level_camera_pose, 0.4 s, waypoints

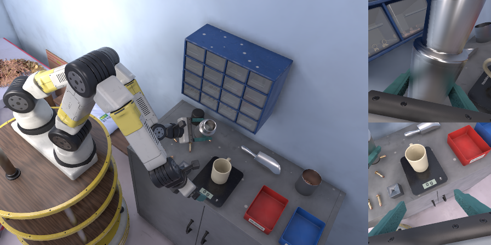R 80 963 537, 38 87 32, 64 0 -77, 110. L 163 1012 863, 90 29 32, 12 55 -83, 74. Camera 1152, 4 75 66, 100 -5 0
R520741384538587532564500423110 L541753466590529532512555417074

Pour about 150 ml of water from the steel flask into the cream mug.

R520741384539587532563500423110 L557754456592526530502573432064
